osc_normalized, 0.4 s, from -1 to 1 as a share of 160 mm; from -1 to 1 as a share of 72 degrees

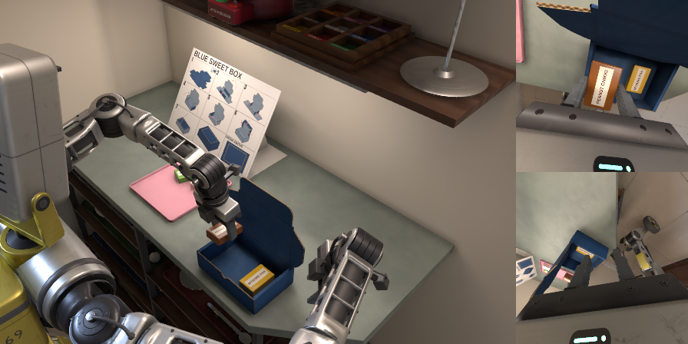R 439 -333 160, -2 42 -91, -70 -66 -29, 40. L 437 -46 125, 18 2 -98, 2 -100 -1, 51. Base. Camera -79 -704 983, 54 56 -63, 72 -69 0

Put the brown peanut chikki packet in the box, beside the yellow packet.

[0.000, 0.000, 0.000, 0.000, 0.000, 0.000, 0.27, -0.001, -0.134, -0.116, -0.004, 0.010, -0.005, 0.15, 0.000, 0.000, 0.000]
